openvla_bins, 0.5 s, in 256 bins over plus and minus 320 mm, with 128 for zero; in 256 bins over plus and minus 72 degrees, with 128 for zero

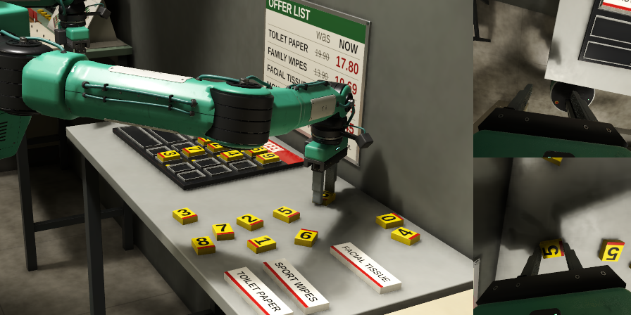R 184 75 1669, -2 93 37, -54 30 -79, 45. L -413 -220 2024, -2 93 36, 49 32 -81, 80. Base. Camera 695, 2 -93 -37

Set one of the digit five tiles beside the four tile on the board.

128 122 126 128 128 128 78 128 128 128 128 128 128 185 128 128 128
